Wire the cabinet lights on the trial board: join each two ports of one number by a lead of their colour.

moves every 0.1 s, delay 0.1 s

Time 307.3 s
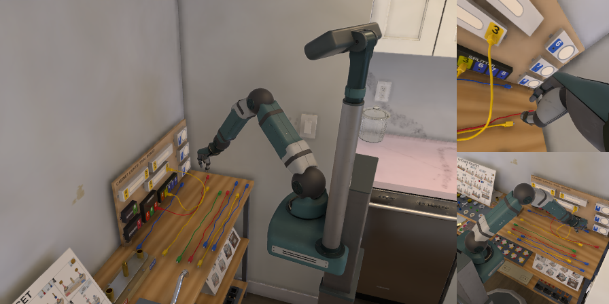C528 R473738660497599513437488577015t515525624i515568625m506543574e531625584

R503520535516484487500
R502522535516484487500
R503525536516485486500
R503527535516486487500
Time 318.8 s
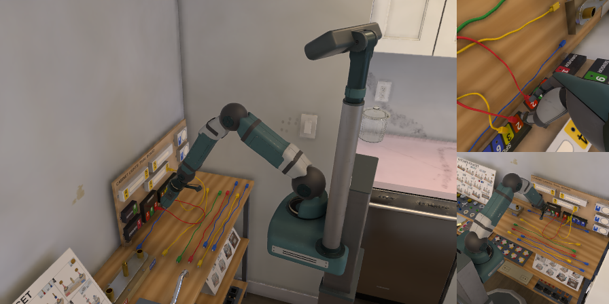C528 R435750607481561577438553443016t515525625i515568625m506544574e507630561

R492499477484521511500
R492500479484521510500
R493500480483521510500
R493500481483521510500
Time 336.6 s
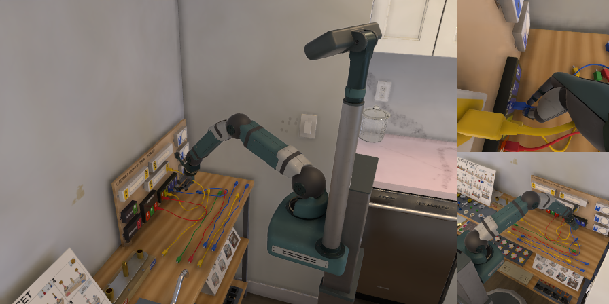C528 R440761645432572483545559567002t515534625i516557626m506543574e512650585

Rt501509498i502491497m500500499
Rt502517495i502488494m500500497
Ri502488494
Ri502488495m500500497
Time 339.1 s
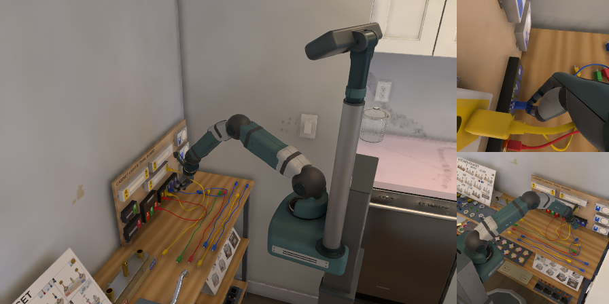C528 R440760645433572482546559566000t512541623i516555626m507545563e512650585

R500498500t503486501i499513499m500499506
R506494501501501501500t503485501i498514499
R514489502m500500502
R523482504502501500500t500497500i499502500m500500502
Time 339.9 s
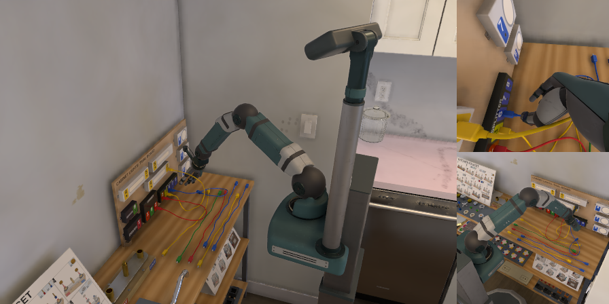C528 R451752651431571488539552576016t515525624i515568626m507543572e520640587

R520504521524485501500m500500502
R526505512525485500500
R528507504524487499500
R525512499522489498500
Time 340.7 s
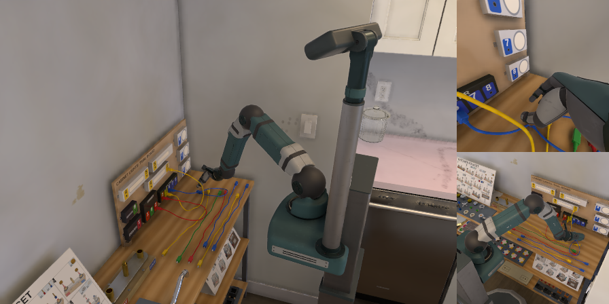C528 R467761658435576508508497600015t515525624i515568626m507543574e524646593

R500503500501500500500
hold
hold
hold
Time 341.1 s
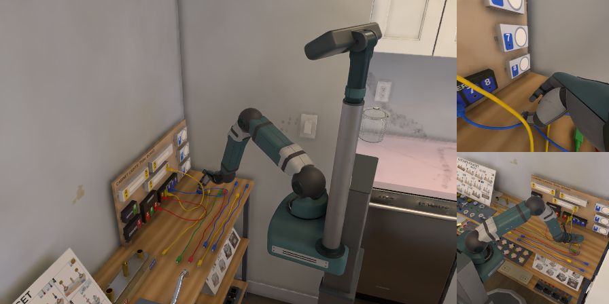C528 R467763658435576508508496600015t515525624i515568626m507543574e524647594

R495505501500500500500
R491510503500499500500
R491513503
R494512502
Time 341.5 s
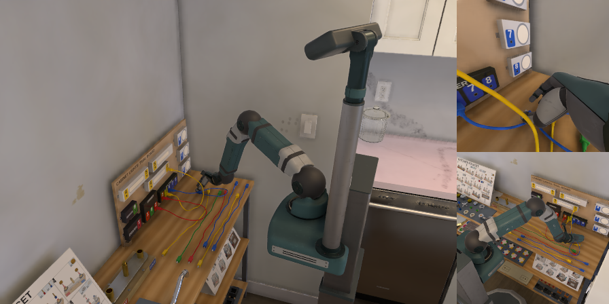C528 R464766659435576508507496600015t515525624i515568626m507543574e522651594

R498510500
R500507499
R504505496t500501501
R508502494
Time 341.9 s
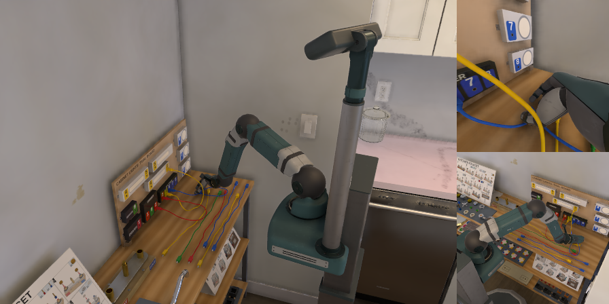C528 R464770659435575508507496600015t516526624i515568626m507543574e522654595

R511502493
R510502493500501500500
R506502495t497499500
R503502498t496498500
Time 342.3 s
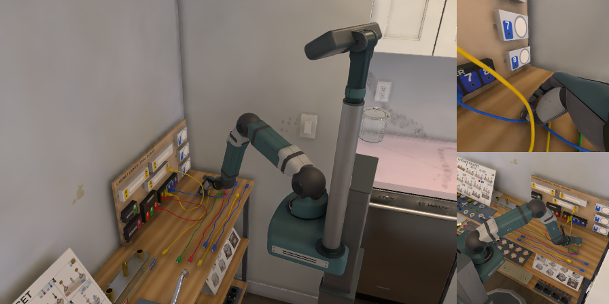C528 R468770656435575508508496600013t518528625i515568626m507543574e522653595

Rt495497500
Rt494497500
hold
Rt493497500
Rt493497500
R502501498t492497500
R503501495t492496500
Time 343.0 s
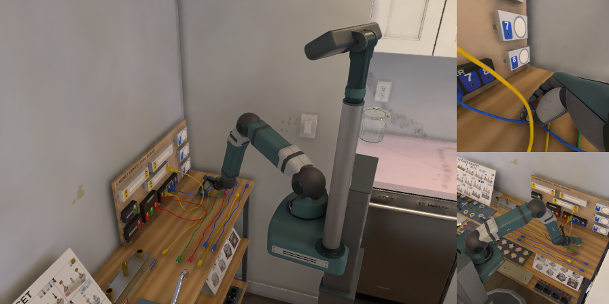C528 R468770656435575508508496600014t517527624i515568626m507543574e523652595

R504502494
R504503495t493496500
hold
R502503498
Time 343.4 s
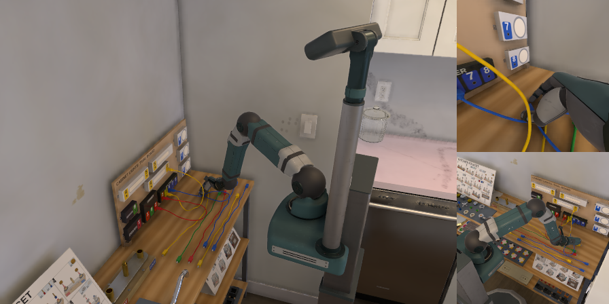C528 R469770654434575508508496600013t516527624i515568626m507543574e523652595

Rt492495500
hold
Rt492494500
R503502497
R504502496t492494500
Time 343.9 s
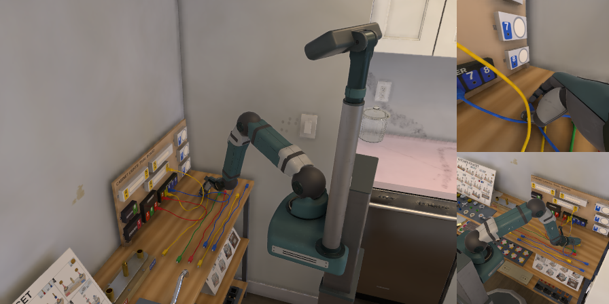C528 R469770654434575508508496600014t516527624i515568626m507543574e523652595

R505503495t492494500
R505504495
Rt493495500
hold
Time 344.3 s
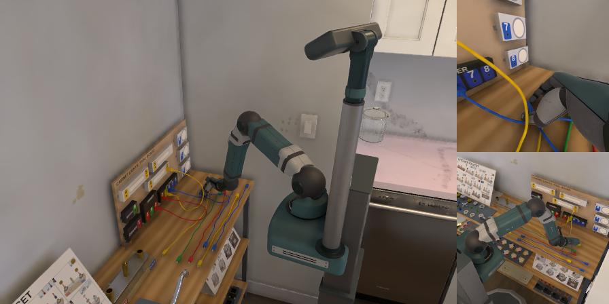C528 R471769652434575508508496600015t515526624i515568626m507543574e523651595

hold
Rt498502501i500494500
Rt500503501
Rt500504500i500494499
Rt499505500i500493500
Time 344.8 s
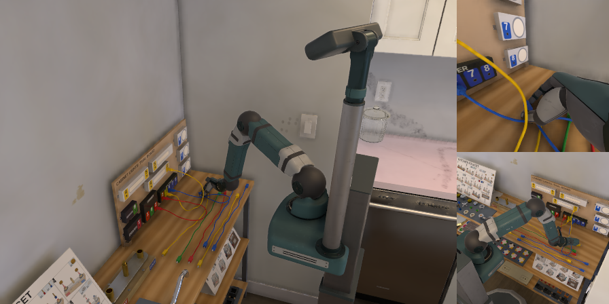C528 R471770652435575508508496600009t517529625i515563626m507543574e523651595

Rt499500500
Rt499505499i501496499
Rt499513497i502488496m500500498
Rt499520494i503483493m500500497
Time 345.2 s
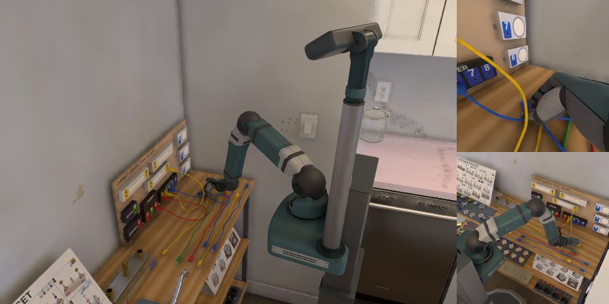C528 R471770652435575508508496600005t518530625i516558625m507543574e523651595

Rt499520493i503483493m500500497
Rm500500497
R506500501500501500500t499518494m500500497
R514497501500502500500m500500497
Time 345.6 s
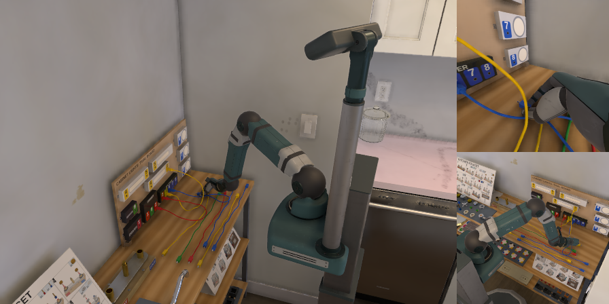C528 R472770652435575508508496600001t518534624i516556625m507543570e523651595

R525493500500504500500m500500497
R535488500500505500500t499513496i502489496m500500497
R534476503498506500500t499508498i501493498m500500497
R522460509495507501500t500509498m500500497
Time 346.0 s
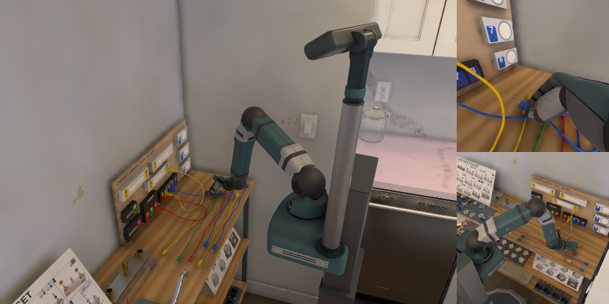C528 R484764652436575512515497599002t516534624i516557625m507544566e529643595

R507449514491508503500t501511497i502490497m500500497
R494445517489508503500t501513496i502487495m500501498
R485445520488507503500t501511497i502488496
R479447521488507503500t500508497i501491497m500501499
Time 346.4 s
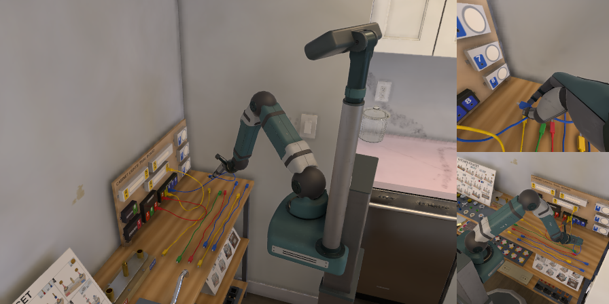C528 R484744658433574509525510596002t515534624i516557625m507544563e535629590

R475450522487507502500t501509497
R472451524487507502500t501511497i502489496
R468455524489506502500t501513496i502487495
R464461524490505501500t501515495i502485494
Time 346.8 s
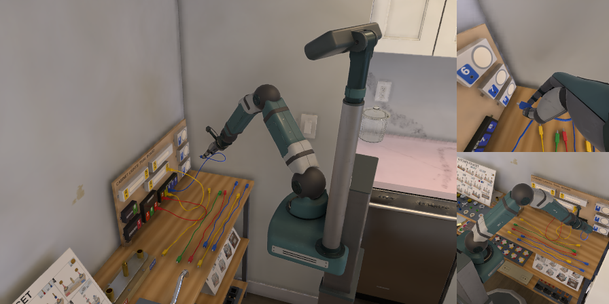C528 R471720669431572502535531589002t515534624i516557625m507545563e536620583

R462470522491504501500t502517495i503484494
R463482517494502501500t502519494i503482493
R469492512497500500500
R477498508499499500500
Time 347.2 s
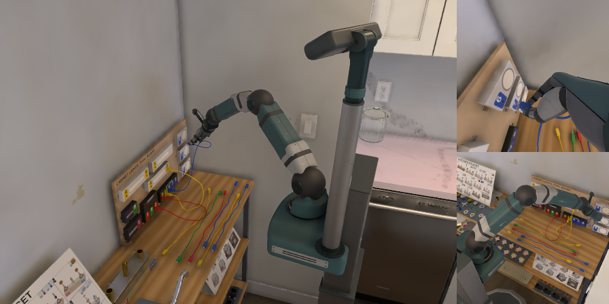C528 R456711677430571497537540584001t515535624i516557626m507545563e530628586

R486500505
R494501502t502515495i503484494
Rt501509497i502489496
Rt501507498i501491497
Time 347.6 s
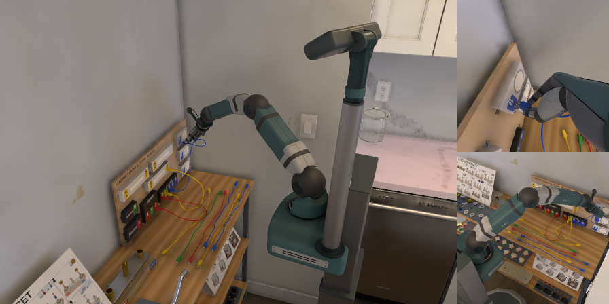C528 R453712678430571497537540584001t515535624i516557626m507545563e528631587

hold
hold
R499499499503496499500t501509497
R498499499506493498500
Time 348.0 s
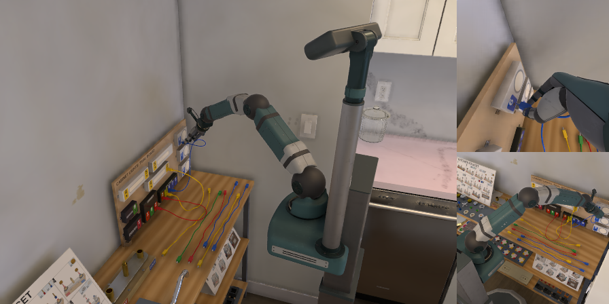C528 R453712678430572496535538586002t515534624i516557626m507545563e529631587

R498499500
R498500501
R497500501
R496500501
